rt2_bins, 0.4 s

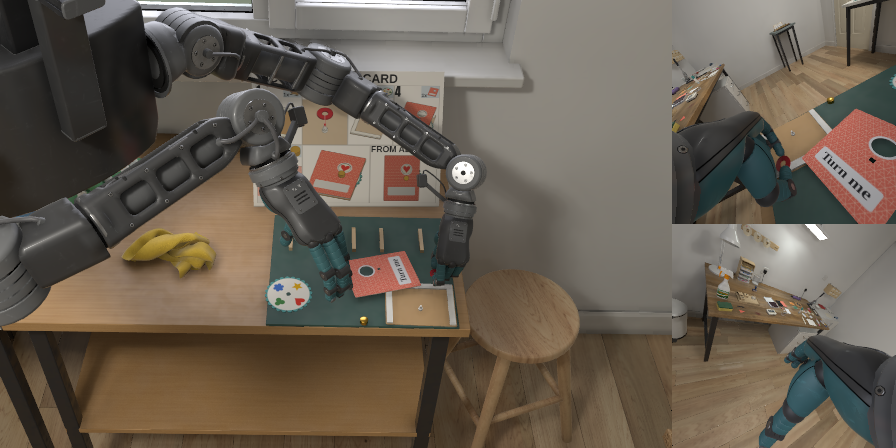R 522 92 433, 0 0 -100, 100 0 0, 96, tips 15 -12 123, 21 106 124, 4 106 125, -13 107 122. L 452 501 36, -14 -10 -99, -70 72 3, 9, tips 17 -30 107, 18 -62 108, 6 -45 64, -10 -43 56. Base. Camera 1070 -441 1249, -50 52 -70, 70 71 3

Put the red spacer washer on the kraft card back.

0 128 128 128 128 128 128 0 128 128 128 128 128 128 128 128 128 128 128 128 146 83 121 144 100 71 255 128 128 128 128 129 128 128 127 127 128 128 128 128 128 128
